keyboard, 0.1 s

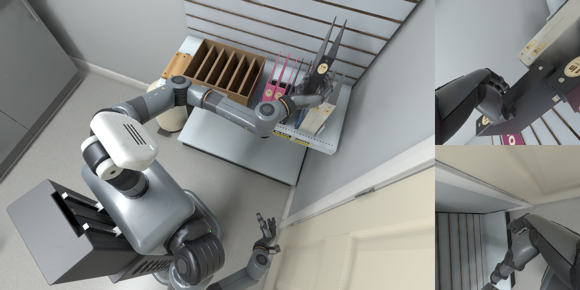R 211 1144 158, -9 17 98, 60 80 -8, 96, tips 17 -13 122, 29 106 123, 6 107 125, -18 107 121. L 320 654 527, 40 -11 91, -91 -6 40, 30, tips 17 -23 123, 26 -69 124, 6 -69 124, -14 -68 121. Base. Camera 1752, 0 91 41, 100 0 0

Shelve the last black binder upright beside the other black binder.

L> a3 f17 s6 x15
